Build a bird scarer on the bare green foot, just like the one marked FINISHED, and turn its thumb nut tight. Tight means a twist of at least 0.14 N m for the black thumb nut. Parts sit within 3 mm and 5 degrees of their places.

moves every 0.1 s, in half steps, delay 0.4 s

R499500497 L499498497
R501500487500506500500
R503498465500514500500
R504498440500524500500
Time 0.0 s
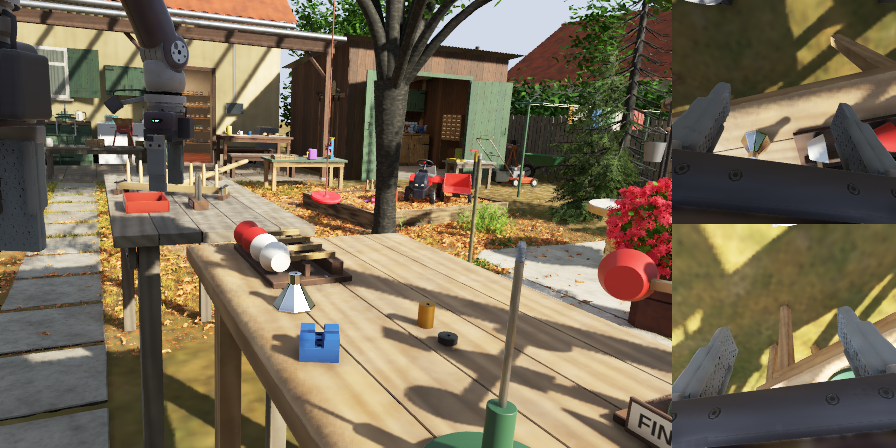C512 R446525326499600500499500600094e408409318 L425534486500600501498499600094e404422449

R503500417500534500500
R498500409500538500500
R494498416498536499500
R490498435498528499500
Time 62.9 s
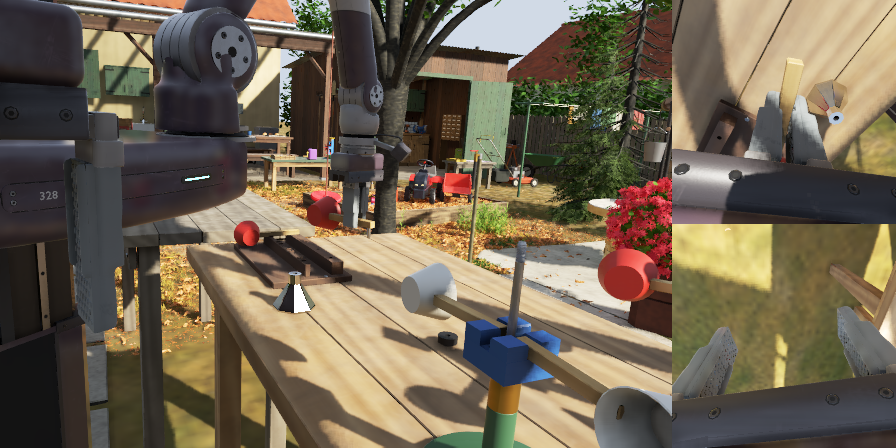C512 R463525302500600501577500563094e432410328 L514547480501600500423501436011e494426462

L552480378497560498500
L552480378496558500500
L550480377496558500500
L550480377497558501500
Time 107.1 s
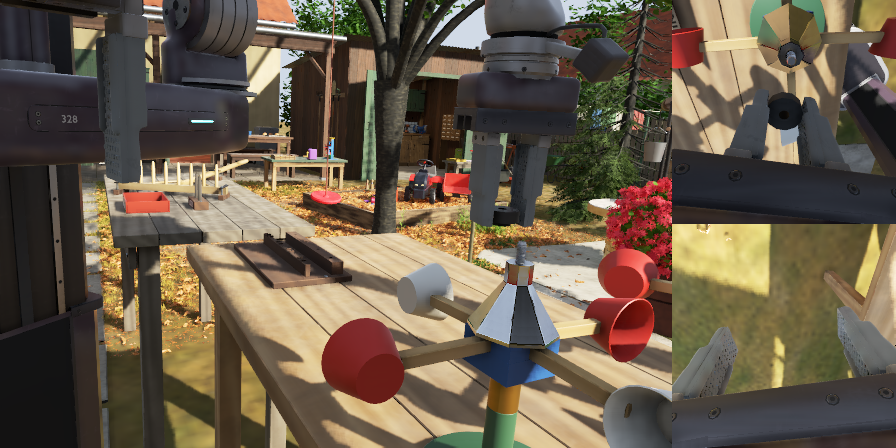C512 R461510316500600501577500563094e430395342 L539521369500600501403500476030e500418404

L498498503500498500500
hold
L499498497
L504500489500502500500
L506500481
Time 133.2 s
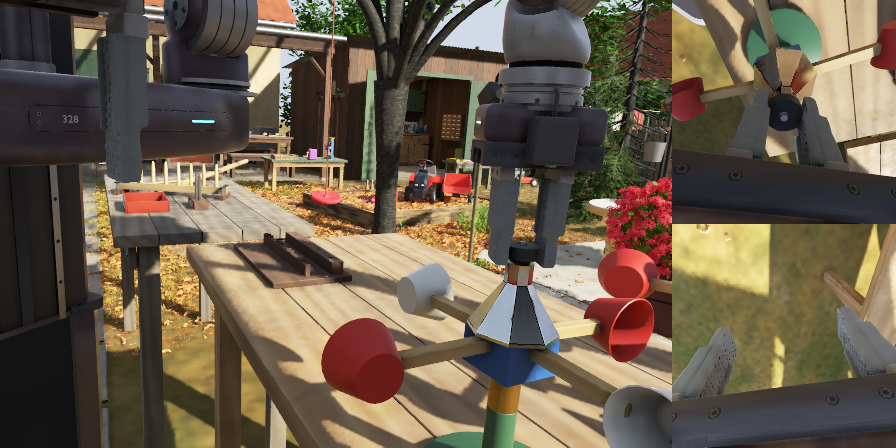C512 R461510316500600501577500563094e430395342 L541529362500600500597499477029e503426398

L498498503501566503500
hold
hold
hold
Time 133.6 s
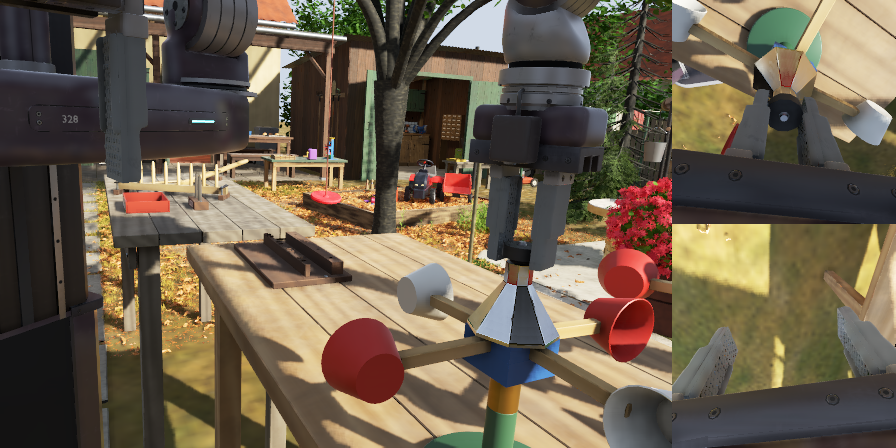C512 R461510316500600501577500563094e430395342 L541529362500600500555500416029e503426398

L498498503500528500500
L498498503500552500500
L498498503502540501500
hold
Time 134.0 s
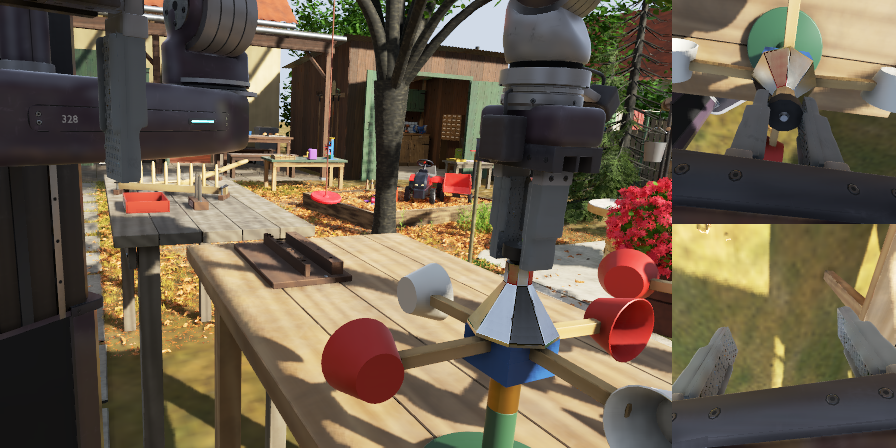C512 R461510316500600501577500563094e430395342 L541529362500600500537500407029e503426398

hold
L498498503500502500513
L498496503
hold
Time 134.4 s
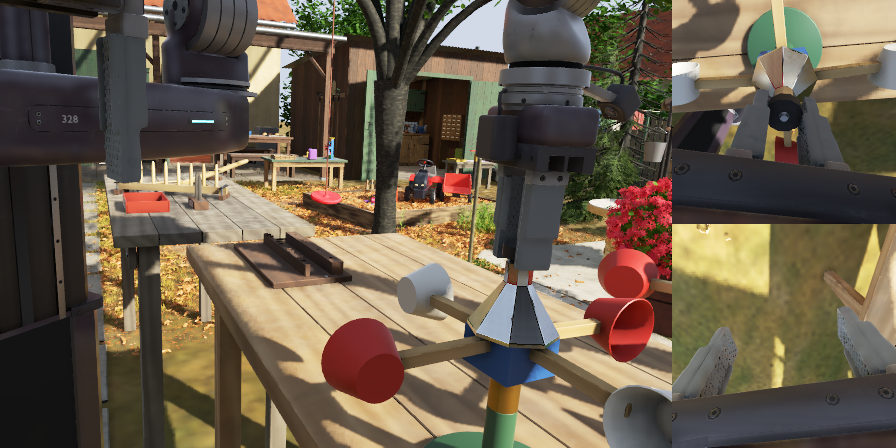C512 R461510316500600501577500563094e430395342 L541529362500600500515500401029e503426398

L499492502
L499476502500500500500
L498456503
L486452513
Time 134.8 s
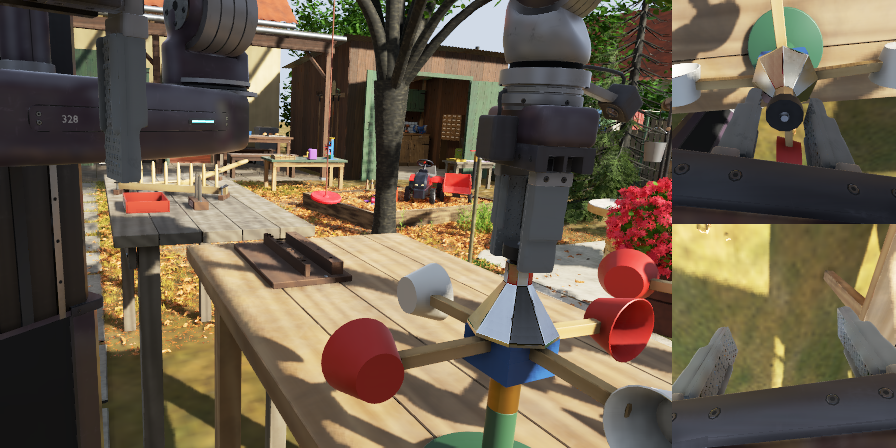C512 R461510316500600501577500563094e430395342 L541528362500600500515500401042e503426398

L472454526500500500528
L449458547
L429460566
L419466576
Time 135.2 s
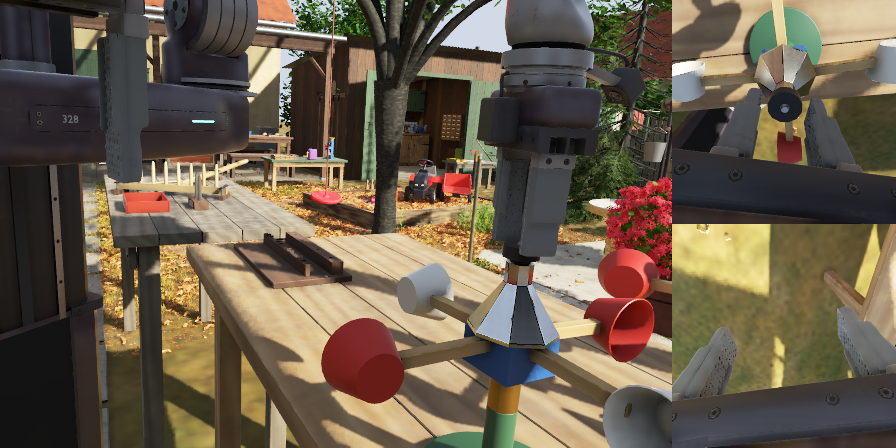C512 R461510316500600501577500563094e430395342 L541522362500600500515500401042e500421401

L420474574
L437484559
L457490540
L478496522
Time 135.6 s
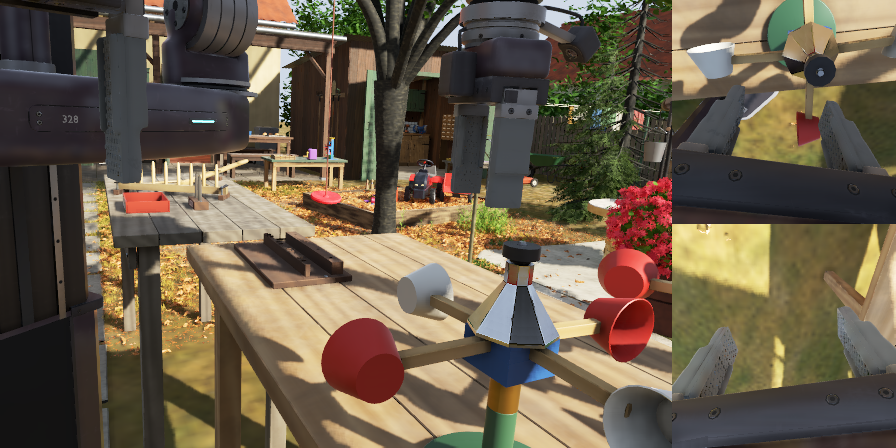C512 R461510316500600501577500563094e430395342 L527513375501600500515500401070e490408410

hold
hold
hold
hold
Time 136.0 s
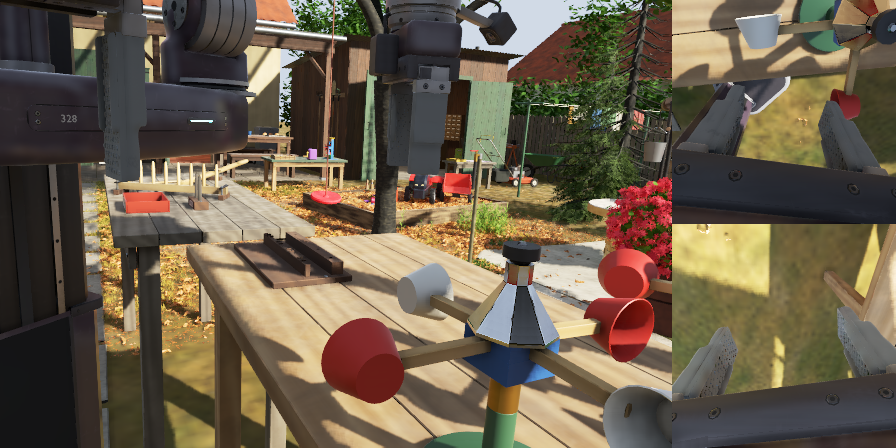C512 R460510316500600501577500563094e430395342 L517511384501600500515500401070e483403416

hold
hold
hold
hold
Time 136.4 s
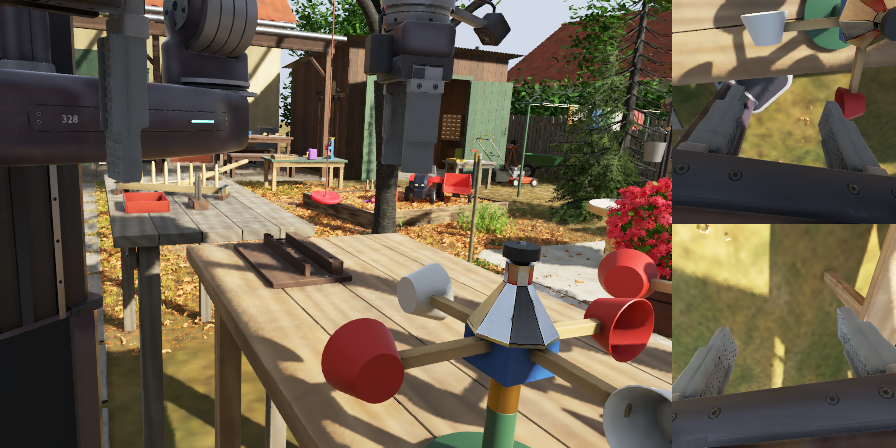C512 R461510316500600501577500563094e430395342 L517511384500600500515500401070e483403416

hold
hold
hold
hold
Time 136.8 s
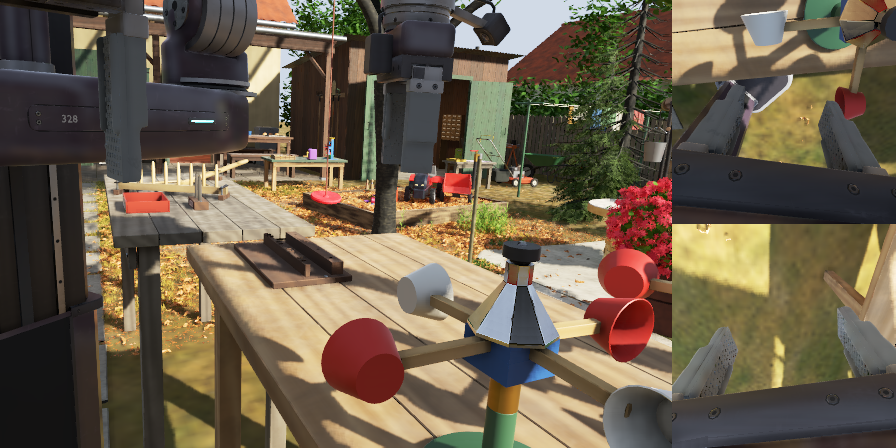C512 R461510316500600501577500563094e430395342 L517511384500600500515500401070e483403416

hold
hold
hold
hold
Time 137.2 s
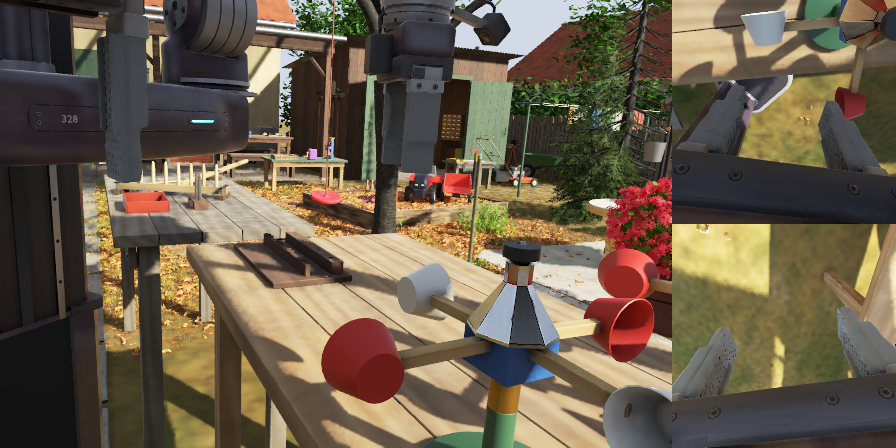C512 R461510316500600501577500563094e430395342 L517511384500600500515500401070e483403416

done
